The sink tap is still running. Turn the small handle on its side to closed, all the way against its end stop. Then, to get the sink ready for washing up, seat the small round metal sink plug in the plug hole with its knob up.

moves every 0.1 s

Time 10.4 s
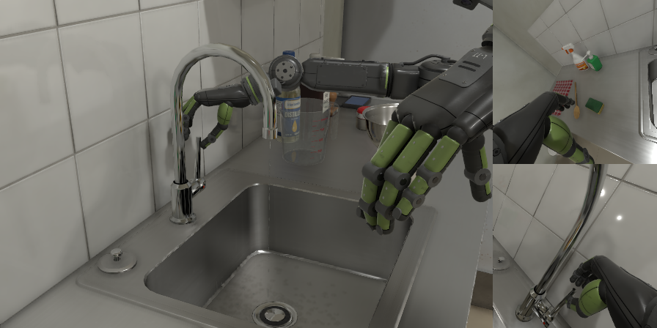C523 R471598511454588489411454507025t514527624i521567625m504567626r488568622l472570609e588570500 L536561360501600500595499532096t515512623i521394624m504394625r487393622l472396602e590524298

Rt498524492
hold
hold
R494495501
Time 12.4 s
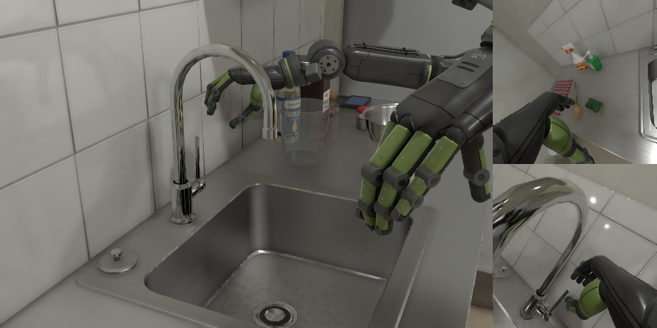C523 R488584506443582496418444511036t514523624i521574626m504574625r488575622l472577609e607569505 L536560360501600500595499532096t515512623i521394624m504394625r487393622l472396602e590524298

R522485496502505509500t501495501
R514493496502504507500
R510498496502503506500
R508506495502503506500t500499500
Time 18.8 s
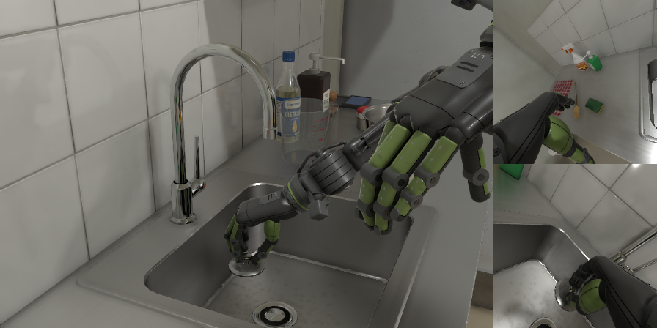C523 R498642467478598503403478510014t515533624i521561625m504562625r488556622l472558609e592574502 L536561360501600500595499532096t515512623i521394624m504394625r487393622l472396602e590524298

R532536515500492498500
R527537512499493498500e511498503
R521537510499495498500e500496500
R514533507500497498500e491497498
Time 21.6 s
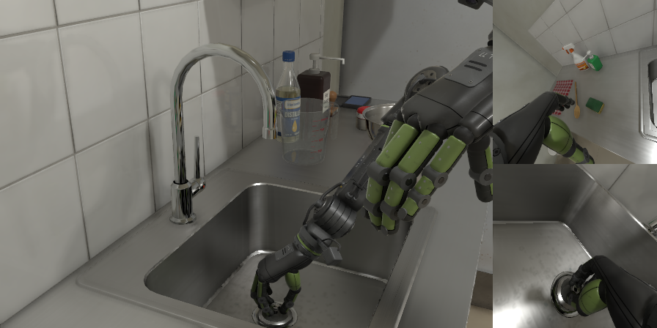C523 R510674473498600497400498500012t514533623i521559625m504561625r488556622l472558609e584575498 L537560359501600500595499532096t515512623i521394624m504394625r487393622l472396602e589525298

hold
hold
R501502500
L502499498
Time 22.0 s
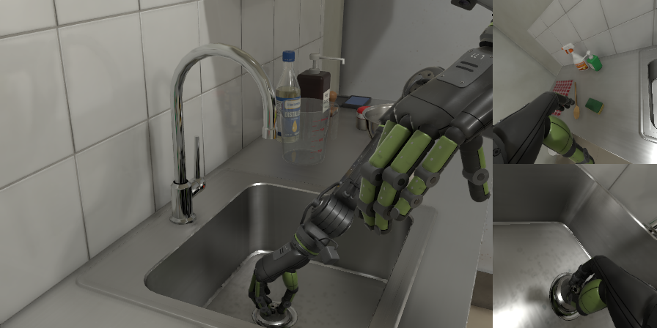C523 R509674473498600496400498500012t515533623i521559625m504561625r488556622l472558609e584575499 L536561360501600500595499532096t515512623i521394624m504394625r487393622l472396602e589524298

hold
R501501500
R501500500 L500500499
R502499500
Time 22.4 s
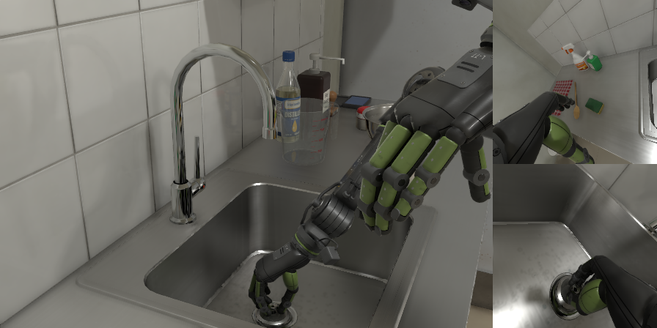C523 R509674473498600496400498500011t515534623i521559625m504561625r488556622l472558609e584575499 L536561360501600500595499532096t515512623i521394624m504394625r487393622l472396602e590524298

R502498500
R502497500
R501495500500500500500t501511497i500493498m500495499l500499500
R502494500
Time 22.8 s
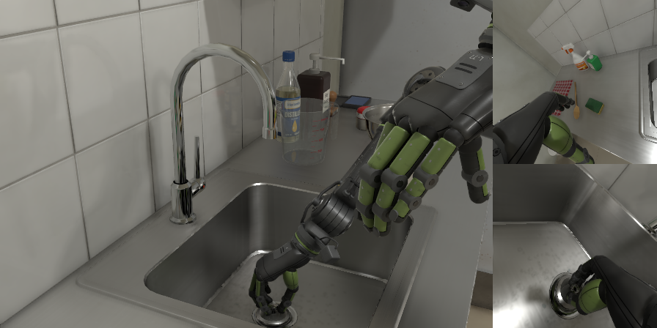C523 R509674473498600497400498500012t515534623i521560625m504562626r488556622l472558609e585575499 L535561360501600500595499532096t515512623i521394624m504394625r487393622l472396602e590525298

R502494499
R503495499
R503496499t501512497i499492498m500494498r500499500
hold
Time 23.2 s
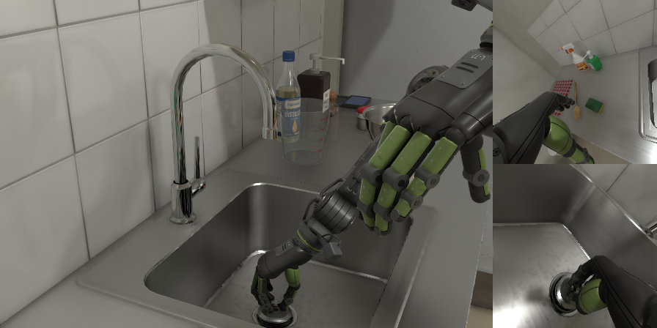C523 R510672473498600496400498500011t515534624i521559625m504561626r488555622l472557609e587575500 L536561360501600500595499532096t515512623i521394624m504394625r487393622l472396602e590525298

hold
R502499500t501508497i500495498m500495498r500499500l500499500
Ri500496498m500496498
Rt500507498
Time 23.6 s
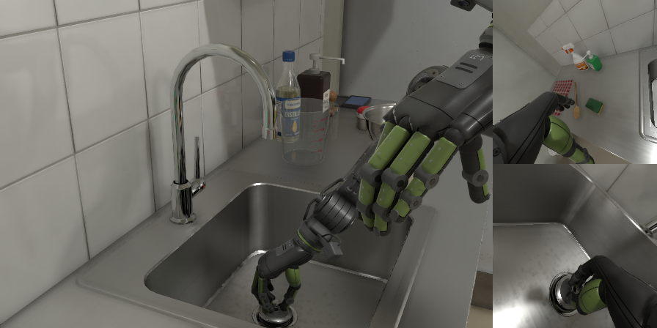C523 R510673473498600496400498500012t515533624i521559625m504561625r488554622l472556609e587575500 L535561360501600500595499532096t515512623i521394624m504394625r487393622l472396602e590525298

Rt500509498
R501499499
R501501499t501510497
R501502499t501510497i499495499m501496499
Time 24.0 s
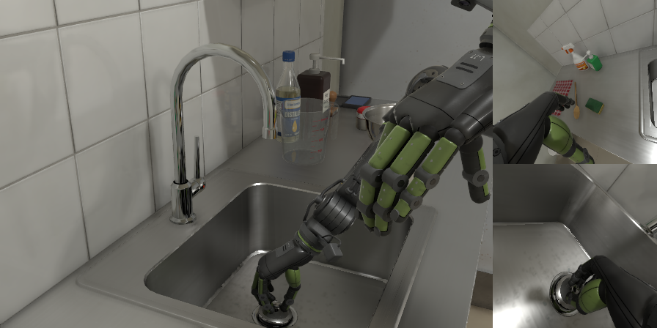C523 R511673473498600496400498500012t515533624i521559625m504561625r488554622l472556609e587575500 L536561360501600500595499532096t515512623i521394624m504394625r487393622l472396602e590525298

R501503499t501511497
R501504499i499494498
R502505499m500495498
R503505500t500511496i500493497
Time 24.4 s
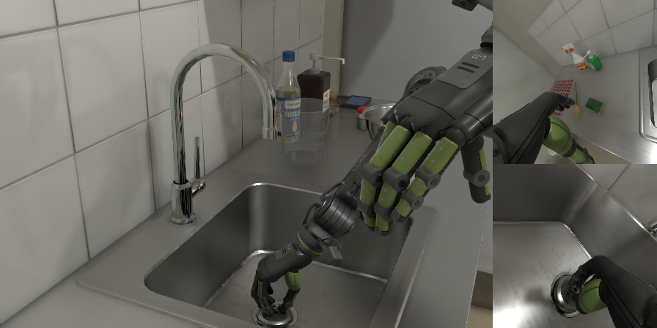C523 R510674473498600496400498500011t515534624i521559625m504561625r488554622l472556609e585575499 L536561360501600500595499532096t515512623i521394624m504394625r487393622l472396602e590525298

R503507500t501513496m500494498
R503509501
R503510501i499493498m501495499
R503511501
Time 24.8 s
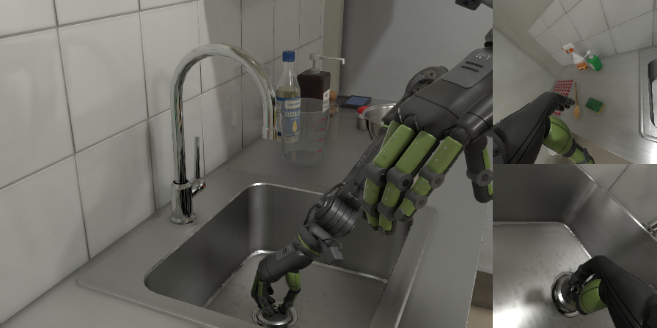C523 R510674473497600496400497500011t515534623i521559625m504562625r488554622l472556609e585575499 L536561360501600500595499532096t515512623i521394624m504394625r487393622l472396602e589525298

hold
R503511501
hold
hold
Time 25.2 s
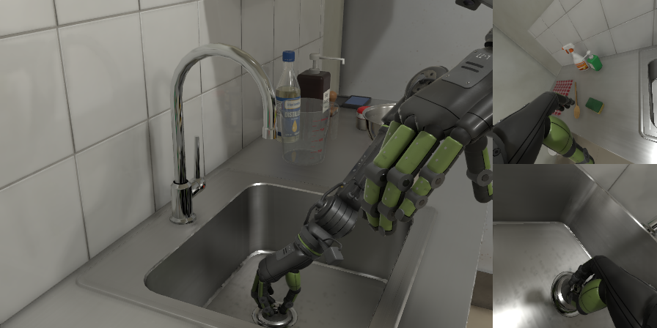C523 R510674473497600496400497500011t515534623i521559625m504562625r488554622l472556609e585575499 L536561360501600500595499532096t515512623i521394624m504394625r487393622l472396602e589525298

R503507501t501506499i500496499m500497500
R503503500500500500500t500501500i500499500m500499500
R502501500t500497500i500502500m500502500r500502500l500502500
R502500500t500499500i500501500m500501500r500501500l500501500
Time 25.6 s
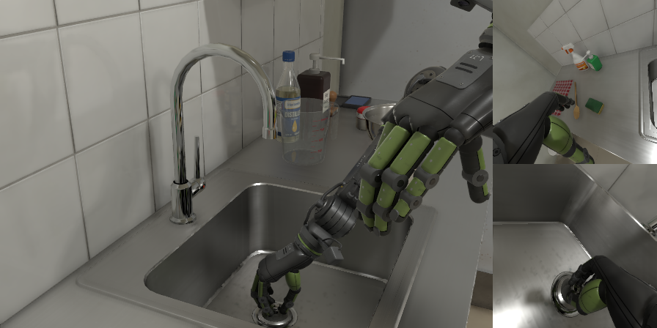C523 R510674473497600496400497500012t515534623i521560625m504563625r488555622l472557609e585575499 L535561360501600500595499532096t515512623i521394624m504394625r487393622l472396602e590525298

R502499500t500497500i500503500m500503500r500503500l500503500
R502497500t500498500i500502500m500501500r500501500l500501500
R502493500t500484501i500516500m500512500r500517500l500515500
R501488499t500491501i499511500m501509500r500512500l500511500
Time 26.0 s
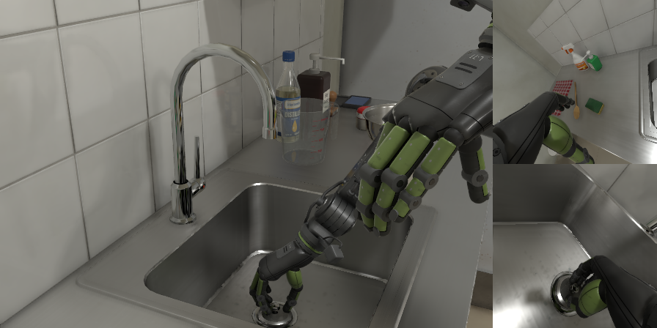C523 R511673473497600496400497500030t515525624i521570626m504570625r488565622l472567610e587575500 L535561360501600500595499532096t515512623i521394624m504394625r487393622l472396602e590525298

R502481499t500485501i499517499m501516500r500520499l500516500
R504474500t500496500i500504500m500503500r500508500l501509500
R507465500t500489500i500509500m500509500r500513500l501515499e523492507 Le499500502
R510459499t500495500i500502500m500502500r500505500l501507499
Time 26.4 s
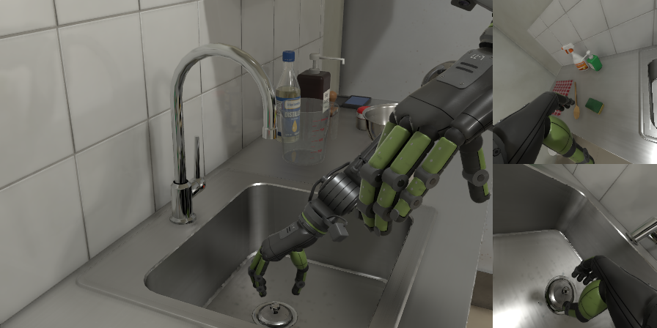C523 R512661473497600496400497500052t515514624i521581625m504581625r488581622l473583609e594573502 L536561360501600500595499532096t515512623i521394624m504394625r487393622l472396602e590525298

R515458499t500489500i500509500m500509500r500510500l501508500
R516459499t500495500i500503500m500503500r500504500l500504500
R517466500t500494500i500506500m500506500r500506500l500503500
R516473500l500503499
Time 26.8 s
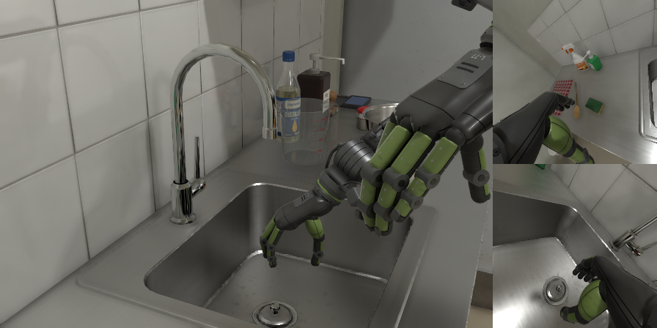C523 R519645473497600496400497500066t514506625i521588625m504587625r487588622l473588610e607569505 L536561360501600500595499532096t515512623i521394624m504394625r487393622l472396602e590525298

R512480499
R508487499
R505493499
hold
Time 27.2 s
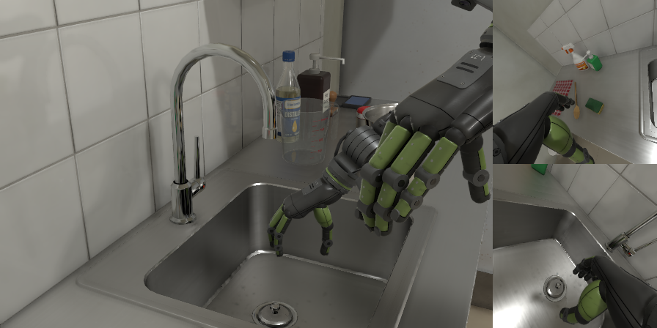C523 R522640473497600496400497500069t514505625i521589625m504589625r487590622l473592608e613567505 L536561360501600500595499532096t515512623i521394624m504394625r487393622l472396602e590525298

hold
hold
hold
hold
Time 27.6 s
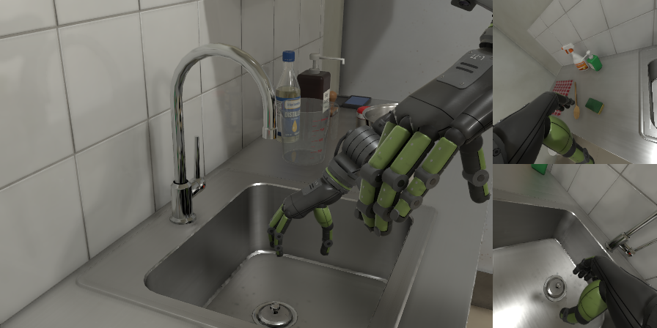C523 R522640473497600496400497500069t514505625i521589625m504589625r487590622l473592608e613567505 L536561360501600500595499532096t515512623i521394624m504394625r487393622l472396602e590525298

hold
hold
hold
hold
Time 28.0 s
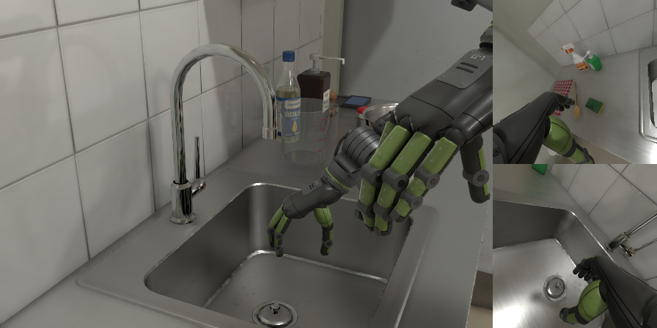C523 R522640473497600496400497500069t514505625i521589625m504589625r487590622l473592608e613567505 L536561360501600500595499532096t515512623i521394624m504394625r487393622l472396602e590525298

hold
hold
hold
hold
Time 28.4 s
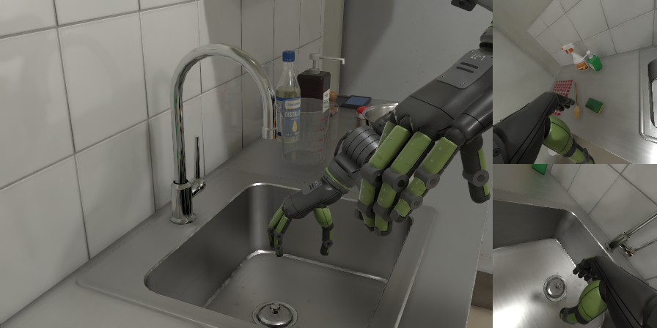C523 R522640473497600496400497500069t514505625i521589625m504589625r487590622l473592608e613567505 L536561360501600500595499532096t515512623i521394624m504394625r487393622l472396602e590525298

hold
hold
hold
hold
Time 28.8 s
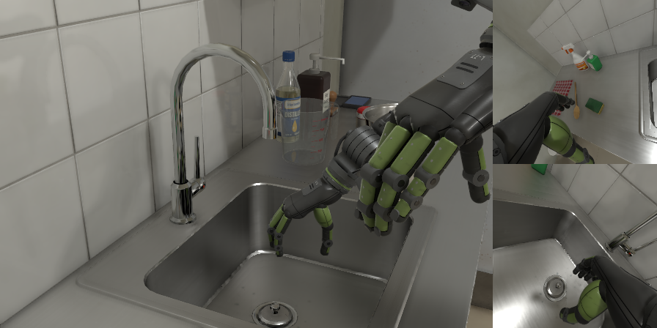C523 R522640473497600496400497500069t514505625i521589625m504589625r487590622l473592608e613567505 L536561360501600500595499532096t515512623i521394624m504394625r487393622l472396602e590525298

done
